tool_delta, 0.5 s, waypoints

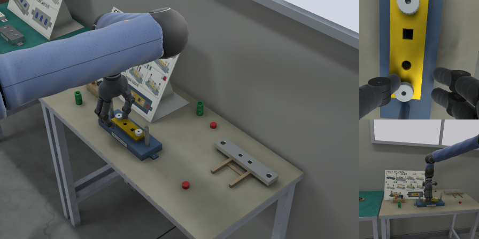R -221 1149 1434, 1 100 0, -75 1 -66, 41, tips 0 -36 178, 15 27 178, -15 28 178. Base. Camera 1221, 0 63 78, 100 0 0

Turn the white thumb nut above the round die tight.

R463524501500500500492t500508498i500500500m500500500
